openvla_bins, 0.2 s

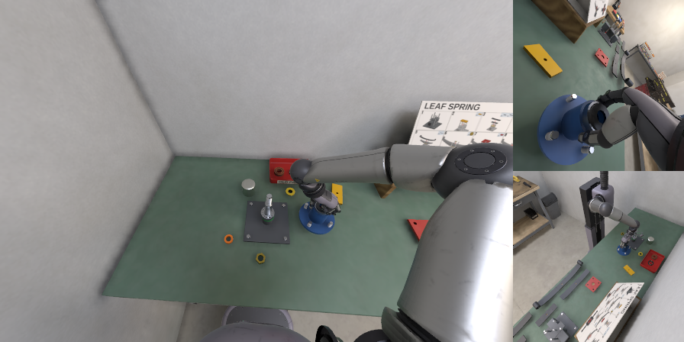R 223 130 587, 0 66 75, 96 22 -19, 50, tips 12 7 104, 20 71 105, 6 69 106, -8 36 47. Base. Head 4 49. Camera 646, 0 -66 -75

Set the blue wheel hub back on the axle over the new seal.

126 100 96 128 123 122 111 128 128 128 128 128 128 128 128 128 128 128 128 128 128 128 128 128
